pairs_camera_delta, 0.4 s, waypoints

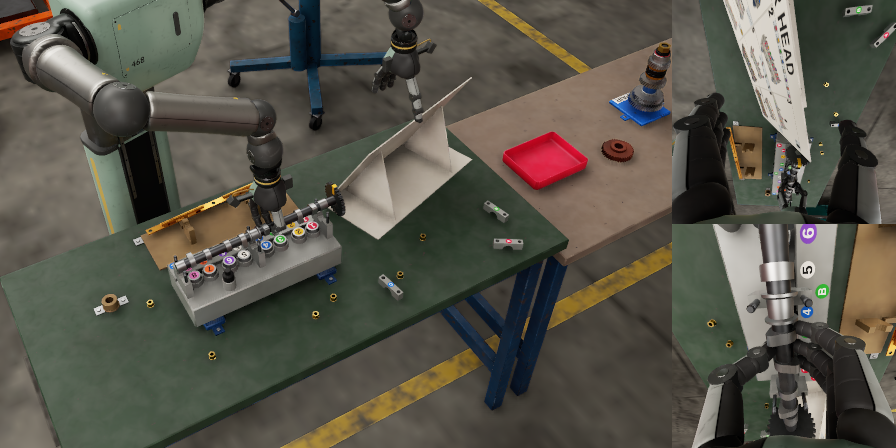R -149 2 1786, 0 68 74, -50 -64 59, 15, tips 0 -17 144, 23 20 147, 0 16 147, -23 20 146. L 155 -300 1852, 0 70 71, 53 60 -60, 126, tips 0 76 145, 23 -74 147, 0 -74 147, -23 -74 147. Base. Camera 1438, 0 -70 -72

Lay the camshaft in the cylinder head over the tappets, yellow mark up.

R: position x=-1 y=-2 z=-1 rotation rx=-0.3 ry=+0.1 rz=+0.0 grip=-15 thumb thumb_x=+0 thumb_y=+34 thumb_z=-21 index index_x=+0 index_y=-21 index_z=-9 middle middle_x=+0 middle_y=-23 middle_z=-10 ring ring_x=+0 ring_y=-21 ring_z=-8 | L: position x=-1 y=-1 z=+0 rotation rx=+0.0 ry=+0.0 rz=-0.1 | base forward=+0 left=+0 turn_left=+0.0
